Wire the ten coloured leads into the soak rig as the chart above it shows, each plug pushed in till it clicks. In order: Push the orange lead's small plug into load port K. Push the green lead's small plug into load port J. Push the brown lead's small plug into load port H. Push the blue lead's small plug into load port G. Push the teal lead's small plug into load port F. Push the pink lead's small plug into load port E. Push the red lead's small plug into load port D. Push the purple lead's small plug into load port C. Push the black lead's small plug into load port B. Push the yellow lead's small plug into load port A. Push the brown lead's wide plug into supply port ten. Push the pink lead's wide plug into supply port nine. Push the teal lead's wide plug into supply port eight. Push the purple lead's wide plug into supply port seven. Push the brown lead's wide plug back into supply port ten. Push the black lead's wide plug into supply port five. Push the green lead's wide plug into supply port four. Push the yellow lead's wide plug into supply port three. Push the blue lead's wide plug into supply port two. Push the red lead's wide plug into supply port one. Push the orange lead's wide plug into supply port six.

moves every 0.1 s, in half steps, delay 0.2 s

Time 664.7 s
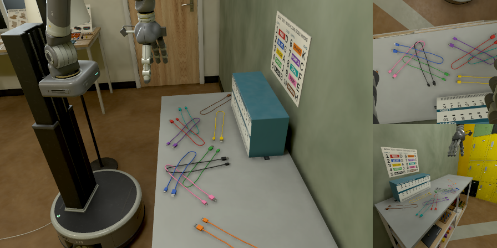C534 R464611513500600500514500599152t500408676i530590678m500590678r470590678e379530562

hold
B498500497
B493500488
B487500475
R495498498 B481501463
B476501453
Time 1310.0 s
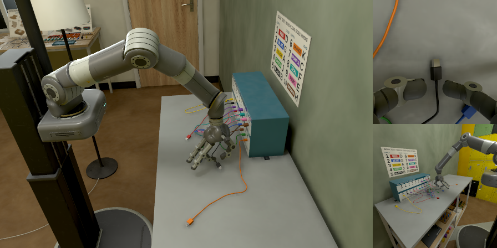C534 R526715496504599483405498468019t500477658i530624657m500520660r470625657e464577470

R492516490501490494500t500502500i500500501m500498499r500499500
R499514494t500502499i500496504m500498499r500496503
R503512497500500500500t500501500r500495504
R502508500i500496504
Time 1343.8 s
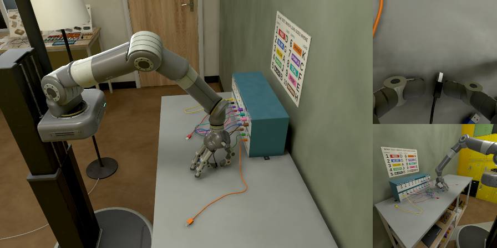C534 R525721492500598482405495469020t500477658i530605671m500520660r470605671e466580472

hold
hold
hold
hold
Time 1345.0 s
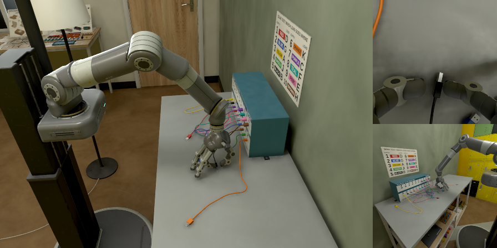C534 R525721492500598482405495469020t500477658i530605671m500520660r470604671e466580472

Rr500498502
hold
Rr500499501
hold
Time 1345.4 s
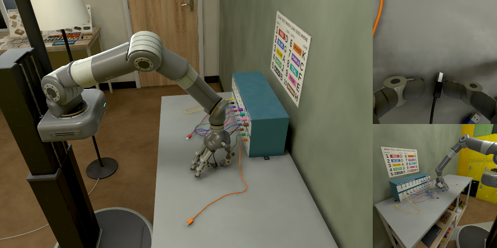C534 R525721492500598482405495469020t500477658i530605671m500520660r470604671e466580472

Rr500500501
Rr500501500
hold
Rr500498500
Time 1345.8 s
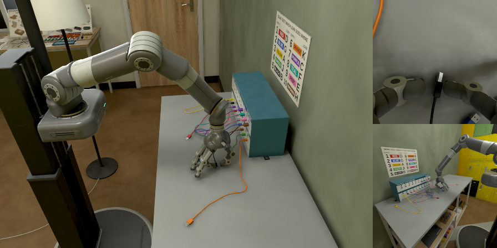C534 R525721492500598482405495469020t500477658i530605671m500520660r470604672e466580472

Rr500499500
Rr500501499
Rr500501499
hold
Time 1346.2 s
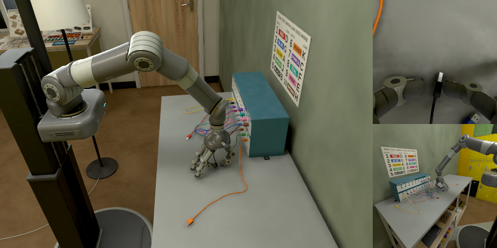C534 R525721492500598482405494469020t500477658i530605671m500520660r470604671e466580472

hold
hold
hold
hold
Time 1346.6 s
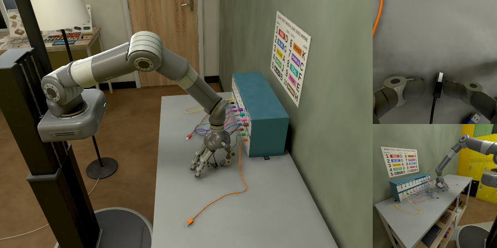C534 R525721492500598482405495469020t500477658i530605671m500520660r470605671e466580472

hold
hold
hold
hold
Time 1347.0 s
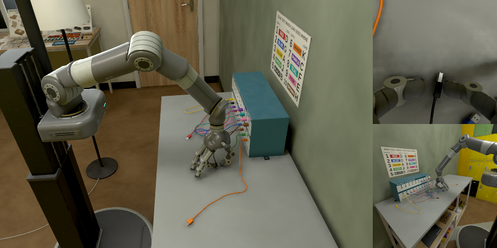C534 R525721492500598482405495469020t500477658i530605671m500520660r470605671e466580472

hold
hold
Rr500500501
hold
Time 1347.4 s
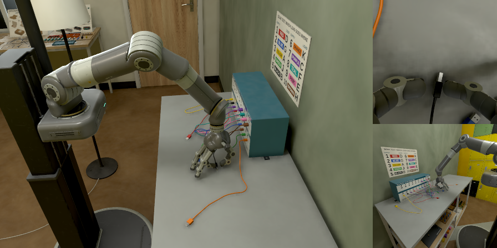C534 R525721492500598482405495469020t500477658i530605671m500520660r470605671e466580472

hold
Rr500501500
Rr500501499
Rr500502499
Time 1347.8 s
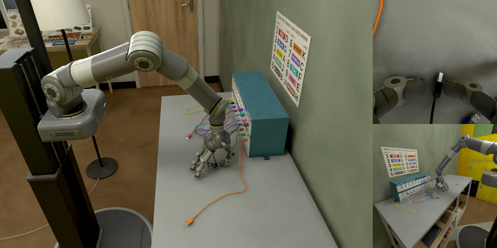C534 R525721492500598482405495469020t500477658i530605671m500520660r470605671e466580472

Rr500502498
Rr500501499
Rr500498501
R500500500i500505497r500502498
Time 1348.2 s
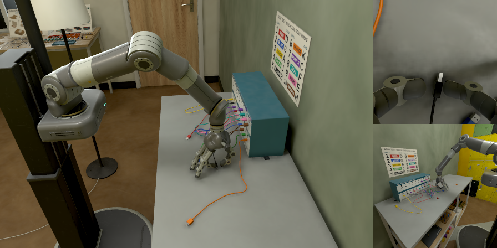C534 R525721492500598482405495469020t500477658i530605671m500520660r470607670e466580472

Ri500511493r500509494
Rr500509494
Ri500510493r500510493
Ri500509493r500508494
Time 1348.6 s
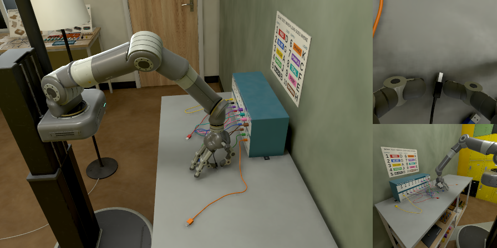C534 R525721492501598482405495469020t500477658i530609668m500520660r470610668e466580472

Ri500508494r500507494
Rr500505496
Ri500503497r500503497
Rr500502498
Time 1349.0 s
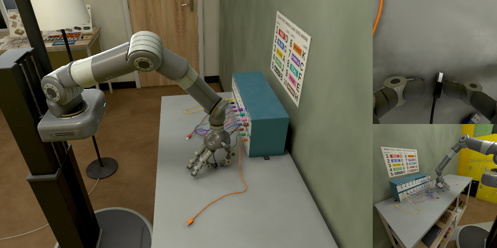C534 R525721492501598482405495469020t500477658i530621660m500520660r470621660e466580472

Rm500501500
hold
hold
hold
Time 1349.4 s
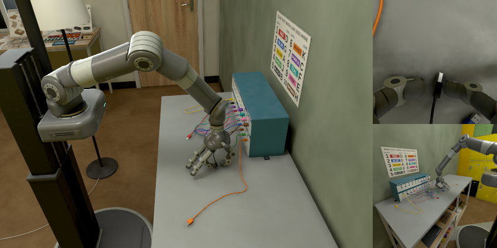C534 R525721492501598482405495469021t500477658i530624657m500521660r470624657e466580472

R500498500
R502488502
R505476503500502500500
R498464502498506500500
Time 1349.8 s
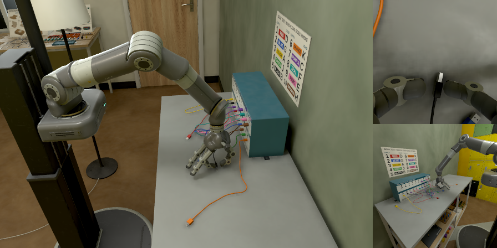C534 R525721492501598482405495469021t500477658i530624657m500521660r470624657e466580472

R492454502496510501500
R489458504496514501500
R489470504494512501500
R493484504497506503500
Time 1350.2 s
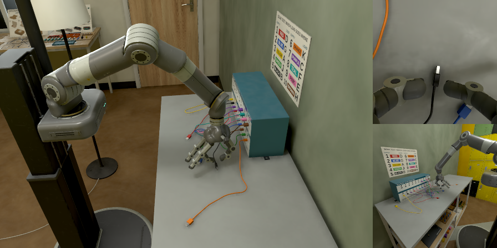C534 R524712493500598480403495475021t500477658i530624657m500521660r470624657e464575473

hold
hold
hold
hold
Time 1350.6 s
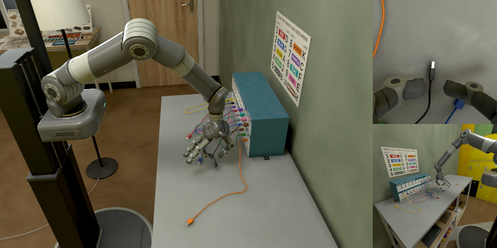C534 R523709493498598479402493479021t500477658i530624657m500521660r470624657e463572475

Rt500492508m500508507
Rt500473518m500529518
Rt500448520m500547519
Rt500445511m500553510
Rt500456500m500536501
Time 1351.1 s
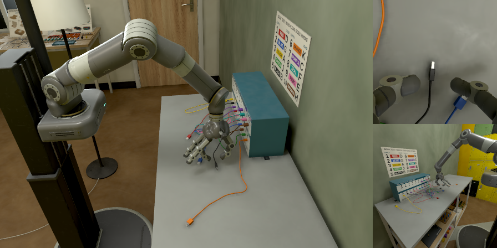C534 R523709493498598479402493479054t500462671i530624657m500540674r470624657e463572475

Rm500523497
Rt500488497
hold
Rt500502499m500497499
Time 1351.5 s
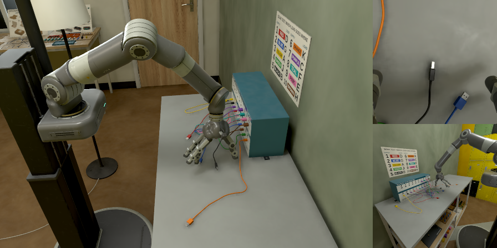C534 R523709493498598479402493479152t500411677i530624657m500587679r470624657e463572475

Rt500512500m500489500
Rm500489499
Rt500510499m500489499
Rt500508499m500489500
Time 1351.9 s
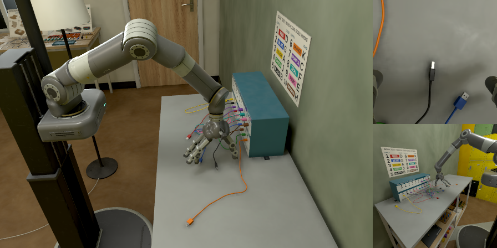C534 R523709493498598479402493479142t500416677i530624657m500582679r470624657e463572475

Rt500507499m500488500
Rt500506499m500487500
Rt500507500m500488500
Rt500507500m500488500
